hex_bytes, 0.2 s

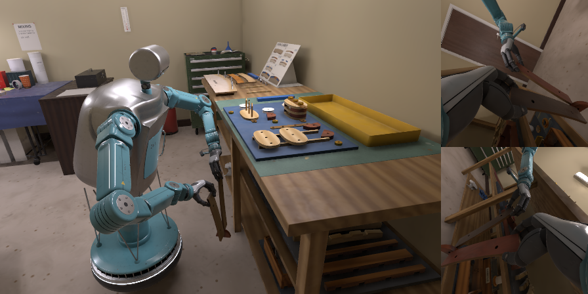R -76 668 941, 54 82 17, 33 -40 86, 37, tips 16 21 124, 22 80 125, 4 67 124. L -32 663 1106, 34 84 -43, 16 39 90, 37, tips 16 -19 124, 22 -78 125, 5 -64 122. Base. Camera 1266, -2 41 91, 100 5 0

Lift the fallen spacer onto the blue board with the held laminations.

78486B7138047ED7F6C4280080080080080080080080080078F78E70E800800800C48800800800800800800800800800800800800
